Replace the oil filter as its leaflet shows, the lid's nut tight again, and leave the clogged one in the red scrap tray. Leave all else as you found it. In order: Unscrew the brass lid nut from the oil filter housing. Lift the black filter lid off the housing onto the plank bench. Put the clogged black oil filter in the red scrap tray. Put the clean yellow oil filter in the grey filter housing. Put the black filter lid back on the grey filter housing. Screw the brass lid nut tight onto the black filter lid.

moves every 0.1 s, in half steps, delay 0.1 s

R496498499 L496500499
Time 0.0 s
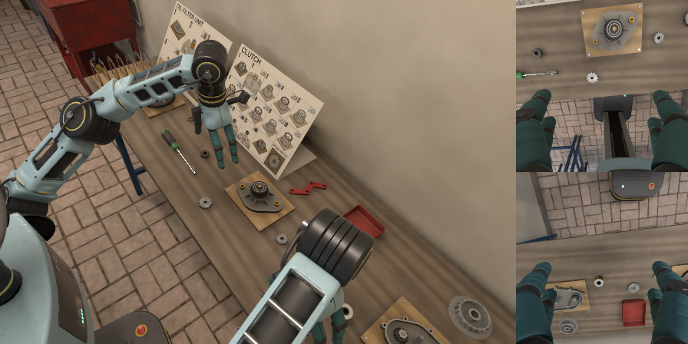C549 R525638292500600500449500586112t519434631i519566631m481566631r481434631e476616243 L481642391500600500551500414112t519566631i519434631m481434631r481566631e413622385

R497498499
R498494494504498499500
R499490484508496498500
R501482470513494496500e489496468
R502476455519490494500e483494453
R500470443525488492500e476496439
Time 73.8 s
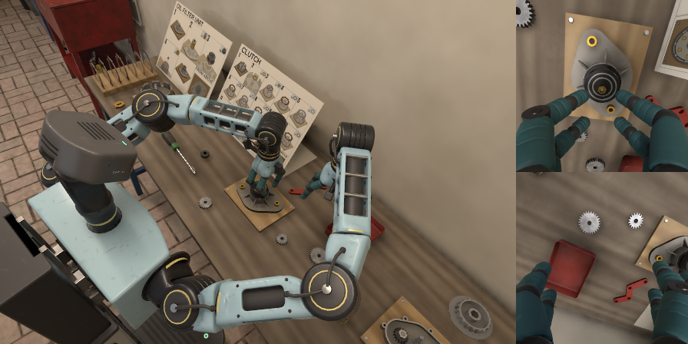C549 R555669369500600500412500548112t519434631i519566631m481566631r481434631e537637298 L514689396500600500578500563030t518523631i519477631m481477631r481523631e440636413

L473508494498656501500
L472508499498656501500
L472508505500654500500
L474506511500654500500
L477506514500654500500
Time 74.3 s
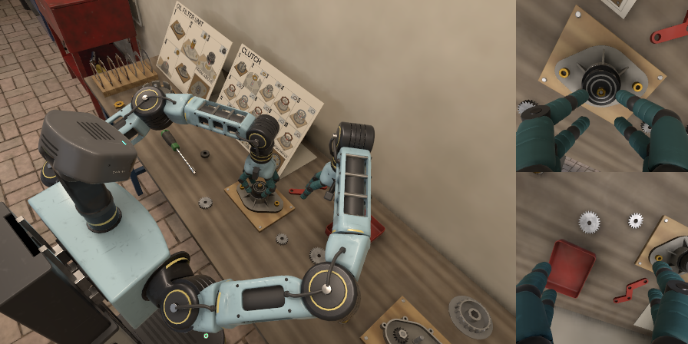C549 R555669369500600500412500548112t519434631i519566631m481566631r481434631e537637298 L509690396500600500585500448030t518523631i519477631m481477631r481523631e436640421

L481506519500654500500e490516522
L485508520500646500500
L490504516500606500500
L494502508500558500500
hold
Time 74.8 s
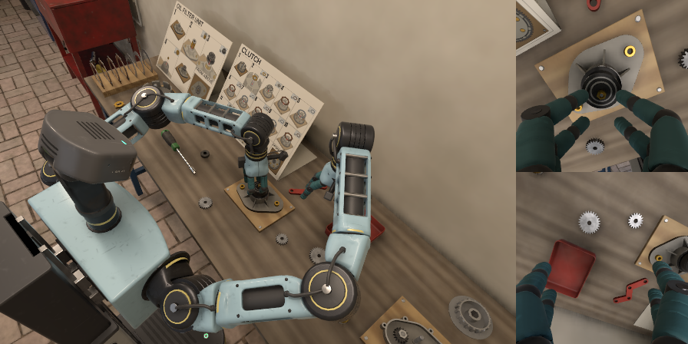C549 R555669369500600500412500548112t519434631i519566631m481566631r481434631e537637298 L507692399500600500513500401030t518523631i519477631m481477631r481523631e434643424

hold
hold
L496498501500500500500
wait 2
L497500499t500502501i500498501m500498501r500502501
Lt500512503i500487503m500487503r500512503
Lt500527503i500472503m500472503r500528503
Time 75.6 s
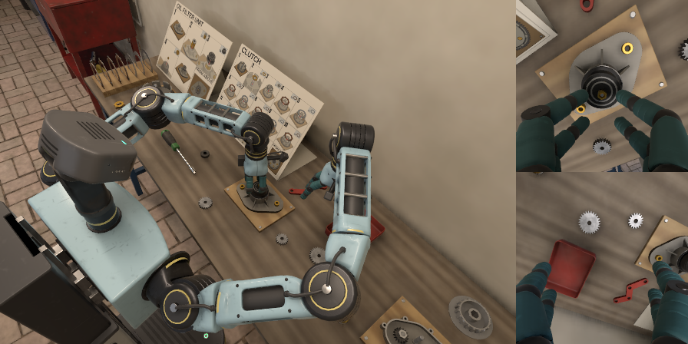C549 R555669369500600500412500548112t519434631i519566631m481566631r481434631e537637298 L507692399500600500511500401035t518526632i519475632m481475632r481526632e434643424

Lt500537500i500463500m500463500r500536500
Lt500529498i500467498m500467498r500533498
Lt500519497
hold
Lt500504499
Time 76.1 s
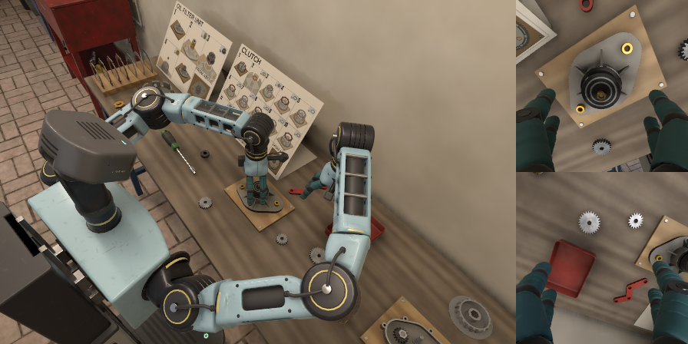C549 R555669369500600500412500548112t519434631i519566631m481566631r481434631e537637298 L507692399500600500511500401112t518565632i519436632m481436632r481564632e434643424

Li500498499m500498499r500502499
L496500501500502500500t500489499i500511499m500511499r500489499
L496502501500506500500
L496508501500514500500t500489499r500489499
L496512501500522500500t500489499i500510499m500510499r500490499
L497514503500526500500t500487497i500511500m500511500r500488499
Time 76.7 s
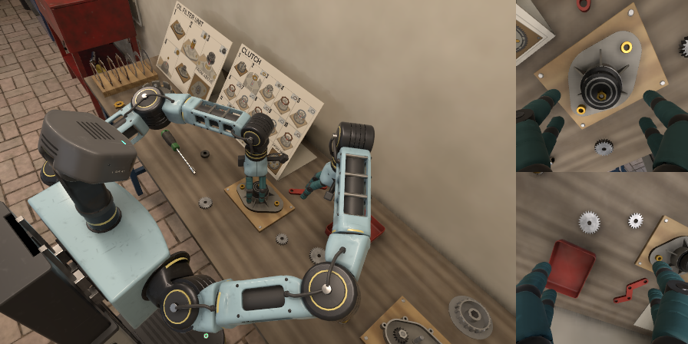C549 R555669369500600500412500548112t519434631i519566631m481566631r481434631e537637298 L506693399500600500504500400090t518552631i519446631m481446631r481553631e434644425

L499514503500526500500t500487492i500512496m500512496r500488494
L499514503500522500500t500483484i500512490m500512490r500486488
L498512501t500485484i500515485m500515485r500483483
L496508501t500488487i500515484m500515484r500486485
L496506501t500491492i500512487m500512487r500489488
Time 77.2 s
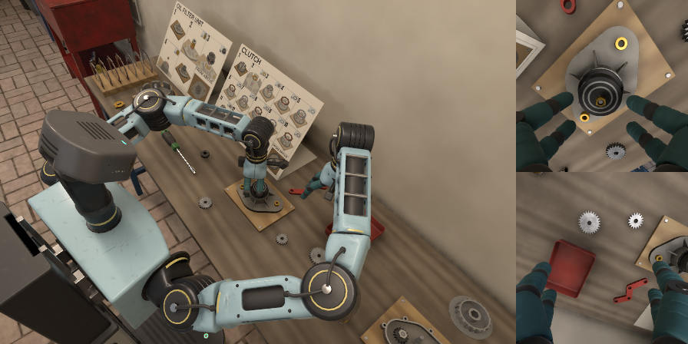C549 R555669369500600500412500548112t519434631i519566631m481566631r481434631e537637298 L507696400499600500491500400046t519529613i519467619m481467619r481531617e435646425

L496504501t500492496i500509491m500509491r500492493
L498506501t500490498i500508494m500508494r500492496
Lt500493499i500508497m500508497r500491498
Lt500495500i500509499m500509499r500491499
Lt500497500i500506499m500506499r500494499
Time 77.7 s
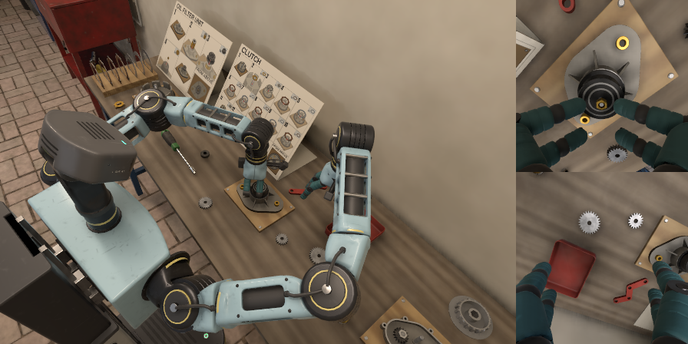C549 R555669369500600500412500548112t519434631i519566631m481566631r481434631e537637298 L507697400500600500491500400023t518518609i519478610m481478610r481520610e435646426

Li500505500m500505500r500496500
Lt500497499i500503498m500503498r500497498
Lt500499500i500501500m500501500r500499500
Lt500495500i500505500m500505500r500495500
hold
Lt500495500i500505500m500505500
Lt500495500i500505500m500505500r500495500
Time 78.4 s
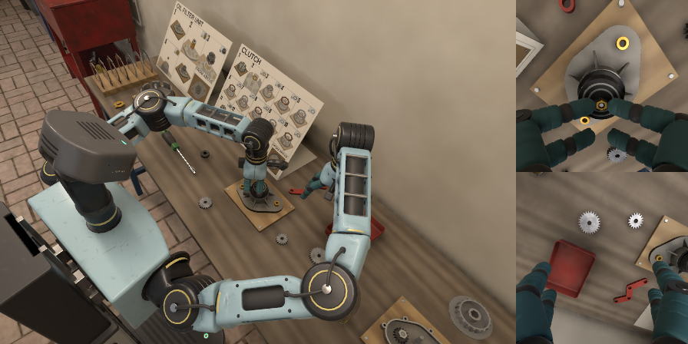C549 R555669369500600500412500548112t519434631i519566631m481566631r481434631e537637298 L507697400500600500491500400008t518511609i519487609m481487609r481512609e435646426

Lt500499500i500505500m500505500r500495500
Lt500501500i500499500m500505500r500495500
L496500501500502500500i500499499m500505500r500495500
L496500501500506500500t500498499i500503498m500501499r500499499
L496500501500512500500t500496498i500506497m500503497r500497497
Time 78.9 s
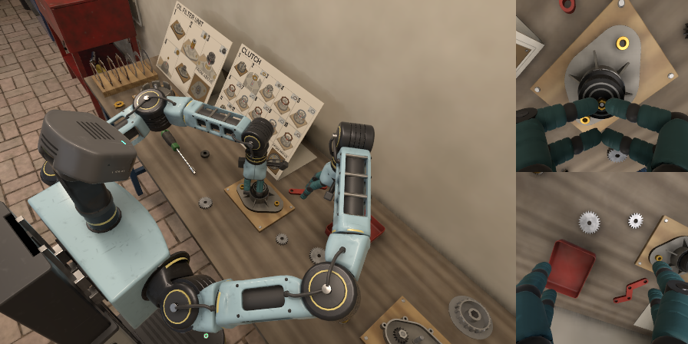C549 R555669369500600500412500548112t519434631i519566631m481566631r481434631e537637298 L507697400500600500490500400006t518511609i519488609m481493609r481506609e435646426

L497500505500536500500
L499500509500562500500
L502502514500588500500t500498499i500503499
L505502515500604500500
L507502515500614500500
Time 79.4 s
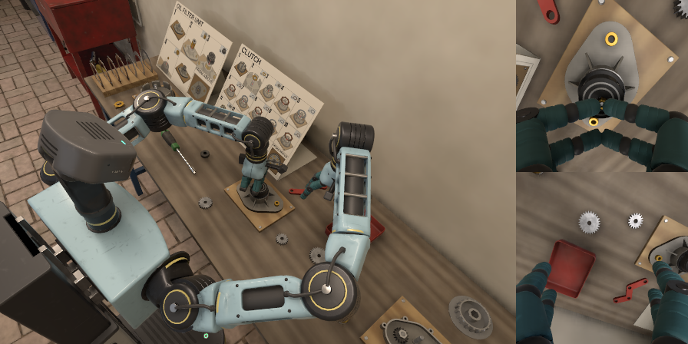C549 R555668369500600500412500548112t519434631i519566631m481566631r481434631e537637298 L507697402500600500455500411001t518508608i519491608m481493608r481506608e435648426

L511502513500618500500
L513502513500618500500
L513502508500612500500
L510502505500580500500
L505502503500544500500
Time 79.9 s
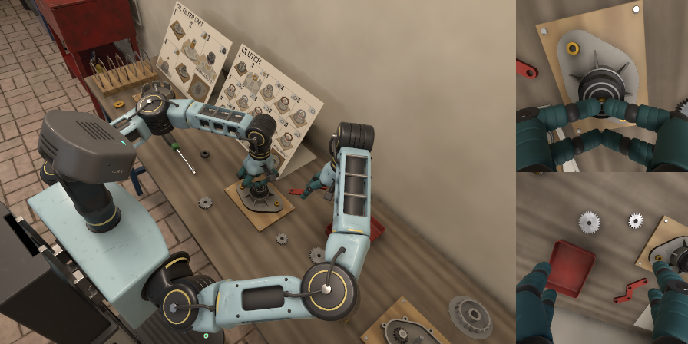C549 R555668369500600500412500548112t519434631i519566631m481566631r481434631e537637298 L510697404500600500404500471001t518508608i519491608m481493608r481506608e437650425

hold
hold
hold
hold
L491502499502452499500
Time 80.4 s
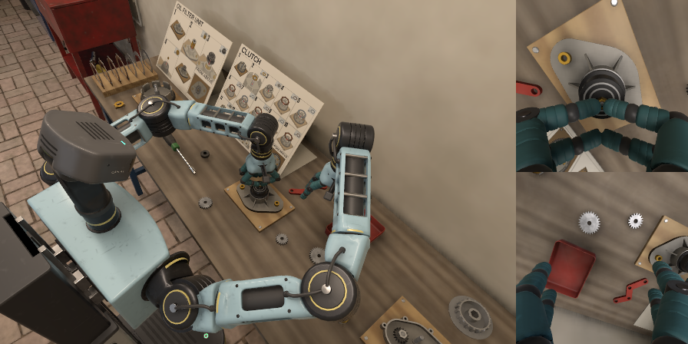C549 R555668369500600500412500548112t519434631i519566631m481566631r481434631e537637298 L510697404500600499401500483001t518508608i519491608m481493608r481506608e437650425

L484502495502402499500
L479502488500362500500e488484508
L480502483500348500500
L483502480498346501500t500497498i500504498m500503497r500497497
L488502477498344501500
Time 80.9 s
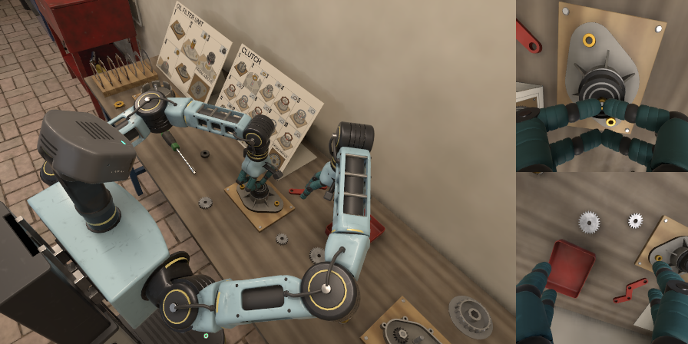C549 R555668369500600500412500548112t519434631i519566631m481566631r481434631e537637298 L507697402500600500448500415001t518508608i519491608m481493608r481506608e434647426

L494502475500344500500t500496498i500505497m500505497r500495497
L498502475500344500500
L503502476500346500500t500495497i500506496m500506496r500495496
L508502479498346501500
L513502481498344501500t500495497i500508495m500507495r500493495
